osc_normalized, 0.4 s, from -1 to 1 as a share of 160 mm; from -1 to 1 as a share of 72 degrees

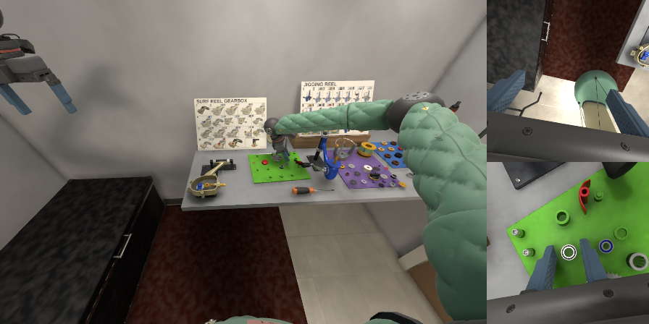R 836 -304 826, -15 -48 -86, -96 29 0, 33. L 603 498 1233, 0 0 -100, 0 -100 0, 110. Base. Head -4 41. Camera 129 -4 1424, 75 -5 -66, -7 -100 0

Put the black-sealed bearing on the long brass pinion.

[-0.002, -0.001, -0.007, 0.002, -0.003, 0.003, 1.00, 0.000, 0.000, 0.000, 0.000, 0.000, 0.000, -1.00, 0.000, 0.000, 0.000, 0.000, 0.000]
